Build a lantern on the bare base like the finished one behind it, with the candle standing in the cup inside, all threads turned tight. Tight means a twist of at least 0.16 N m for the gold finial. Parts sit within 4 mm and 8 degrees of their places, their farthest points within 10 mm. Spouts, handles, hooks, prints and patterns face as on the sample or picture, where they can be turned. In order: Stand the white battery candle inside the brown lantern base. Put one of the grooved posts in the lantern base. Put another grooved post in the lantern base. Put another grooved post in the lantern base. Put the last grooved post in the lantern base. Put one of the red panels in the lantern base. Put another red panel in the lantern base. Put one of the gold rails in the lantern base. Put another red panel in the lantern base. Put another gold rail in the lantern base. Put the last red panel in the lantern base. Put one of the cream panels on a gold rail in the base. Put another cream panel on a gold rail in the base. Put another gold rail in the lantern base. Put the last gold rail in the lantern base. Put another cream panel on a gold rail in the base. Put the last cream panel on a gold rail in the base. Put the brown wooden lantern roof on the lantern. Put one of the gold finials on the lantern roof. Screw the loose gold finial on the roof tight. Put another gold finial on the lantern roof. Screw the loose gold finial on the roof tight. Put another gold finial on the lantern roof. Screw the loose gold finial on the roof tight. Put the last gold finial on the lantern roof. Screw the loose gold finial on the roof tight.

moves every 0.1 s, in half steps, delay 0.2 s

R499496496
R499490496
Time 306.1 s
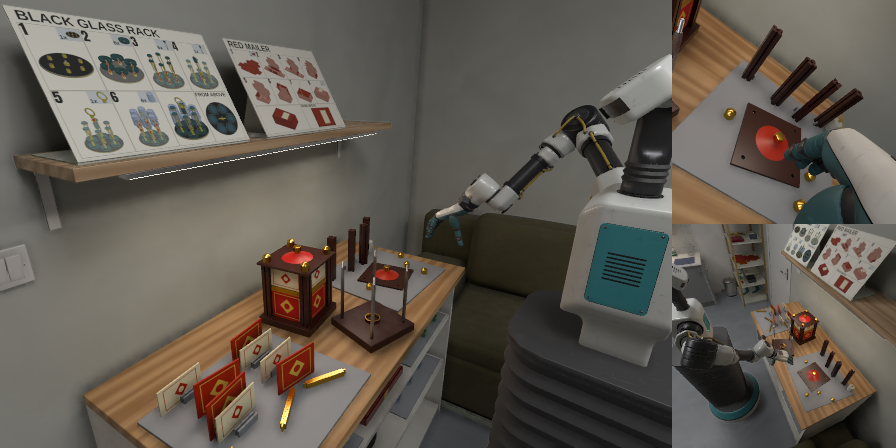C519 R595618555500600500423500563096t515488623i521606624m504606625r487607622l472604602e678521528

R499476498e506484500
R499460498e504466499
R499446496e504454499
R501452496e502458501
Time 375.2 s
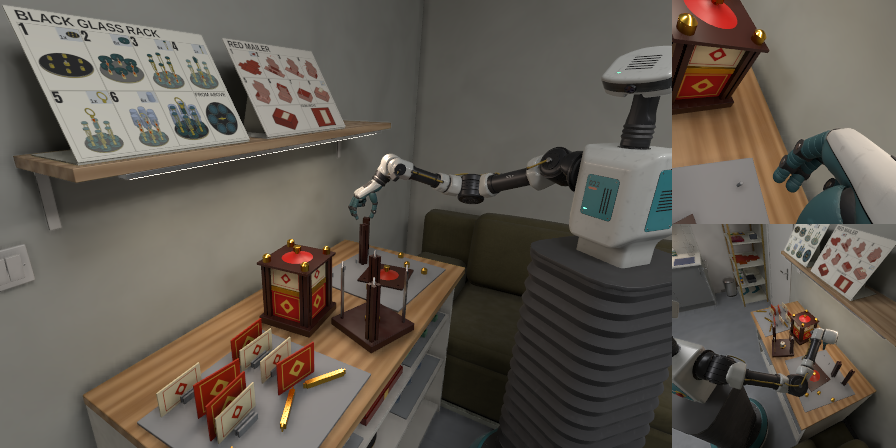C519 R530612608499600500401499487043t515518624i524576625m506576625r490540566l479539560e633584606

B500479475
B500486483
B500494492
hold
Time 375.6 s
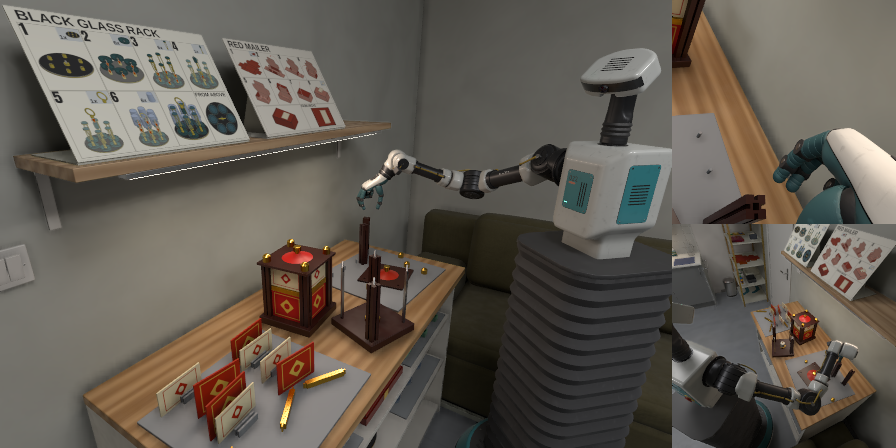C519 R538612633499600500400499496043t515518624i524576625m506576625r490540566l479539560e640584620

hold
hold
hold
hold
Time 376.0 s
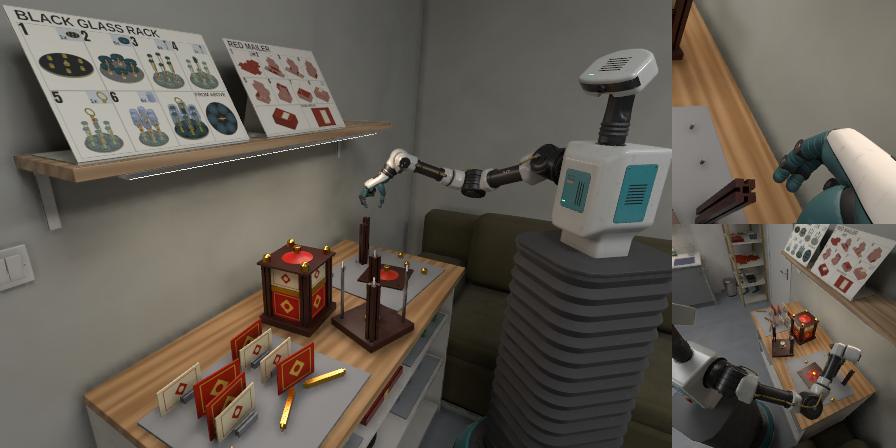C519 R539611634499600501400499497043t515518624i524576625m506576625r490540566l479539560e640584620

hold
hold
hold
R501490502500502500500
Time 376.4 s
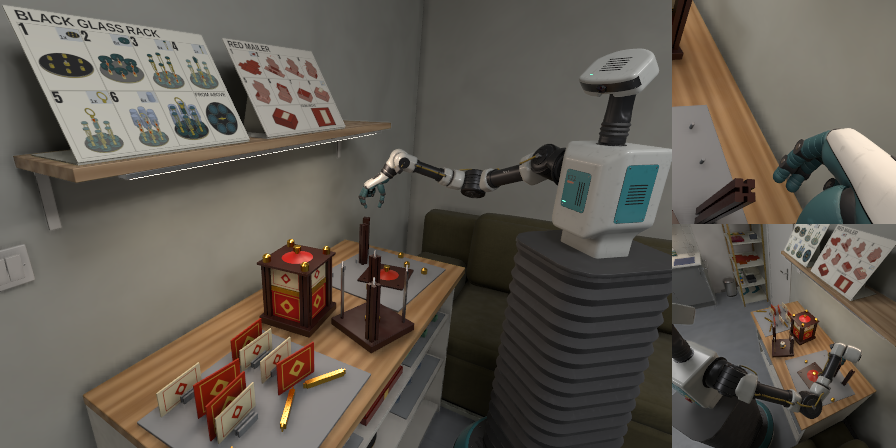C519 R539611635499600500400499497043t515518624i524576625m506576625r490540566l479539560e640584620

R499488511500506500500
R494498531500514500500
R490514548500520500500
R487536561499526498500
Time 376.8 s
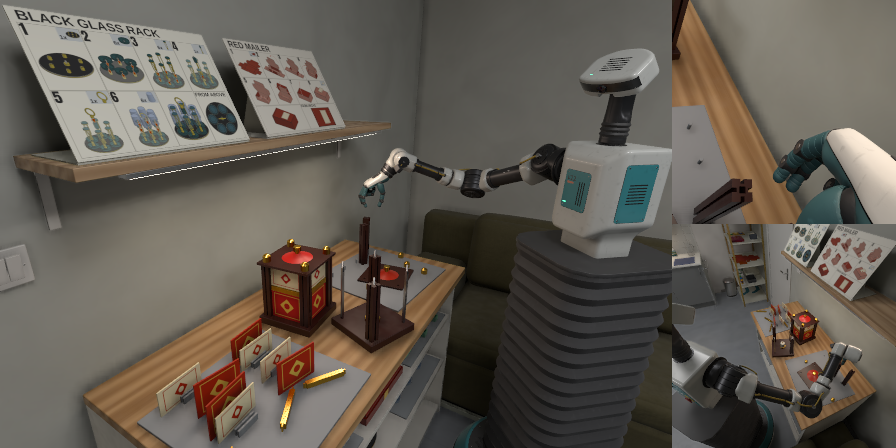C519 R539610637499600500400499500043t515518624i524576625m506576625r490540566l479539560e638584619

R485550568500530500500
R486556557500530500500
R491552544502526499500
R497540526502518499500
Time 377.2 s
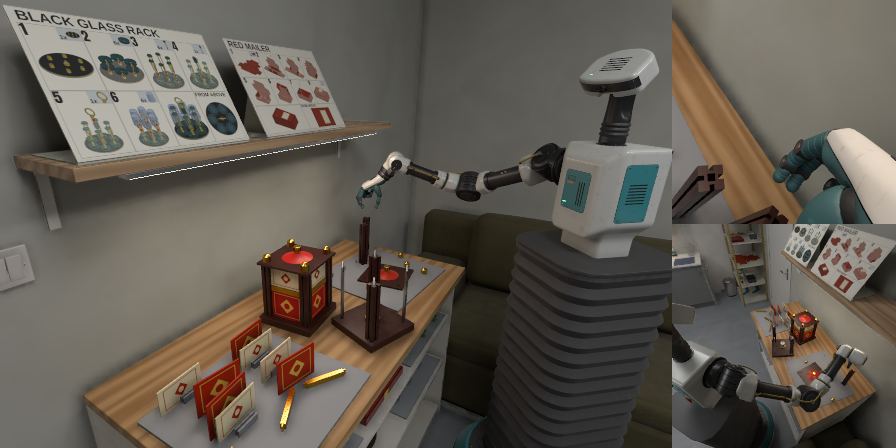C519 R536618649500600499402500518043t515518624i524576625m506576625r490540566l479539560e631587613

R499524513502510499500
R503508503
hold
hold
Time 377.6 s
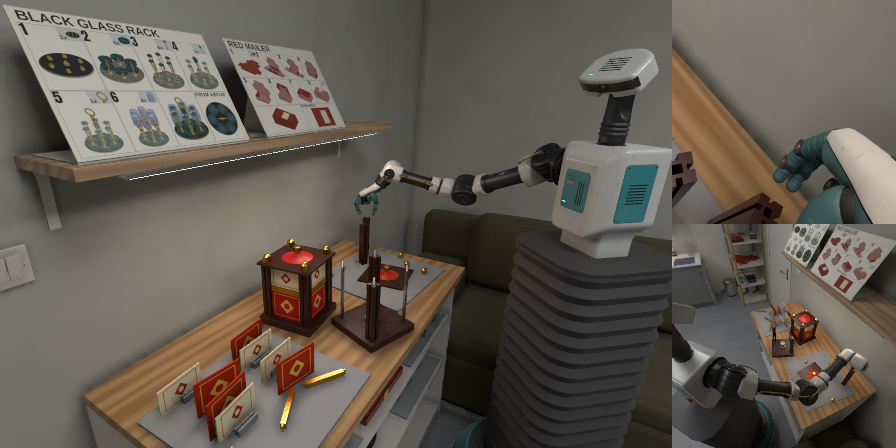C519 R534626655500600500404500528043t515518624i524576625m506576625r490540566l479539560e628588610

R503496497
hold
R503500497500502500500t500502500i500498500m500499500
R504508499t500511499i500495499m500495499r500500498l500501498
R504520499501502502500t500503500i500498500m500499500r499500500l500500499
